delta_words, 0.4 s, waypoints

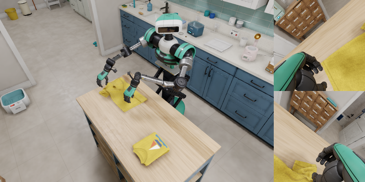R -346 1095 1230, -3 100 -1, -81 -3 -59, 29, tips 15 25 124, 21 69 125, 4 69 125, -12 69 122, -27 72 109. L -107 1091 1049, 11 99 9, 81 -14 57, 30, tips 15 -24 124, 21 -69 125, 4 -70 125, -13 -70 122, -28 -72 109. Base. Camera 1200, -3 69 72, 100 5 0

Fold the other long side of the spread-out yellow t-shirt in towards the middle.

R left 7 down 8 near 7 ccw 4 tipright 1 close 17t501515497i500493499m500495499r500498500l500498500 L left 22 down 10 near 14 tipnear 1 tipleft 2 close 14t501488498i500506499m500503500r500501500l500501500 B500500500
